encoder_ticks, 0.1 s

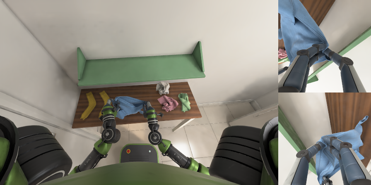R joints -51 -33 123 -104 -46 -68, 414 -46 1081, 85 22 -49, -52 10 -85, 0, tips 0 -5 146, 12 4 147, -12 3 147. L joints -39 -39 139 -84 -57 -71, 408 159 1132, 83 -8 -55, 49 57 67, 0, tips 0 5 146, 12 -4 146, -12 -6 147. Torso joints 760. Base. Camera 99 0 1751, 52 0 -85, 0 -100 0
1470,1675,3447,866,1528,1269,0,0,-5,146,12,4,147,-12,3,147,1609,1603,3626,1088,1402,1246,0,0,5,146,12,-4,146,-12,-6,147,760,0,0,2048

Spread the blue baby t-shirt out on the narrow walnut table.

1414,1628,3521,894,1447,1237,0,0,19,131,12,-16,136,-12,-16,136,1467,1555,3622,976,1312,1269,0,0,-18,131,12,13,136,-12,15,137,760,0,0,2048
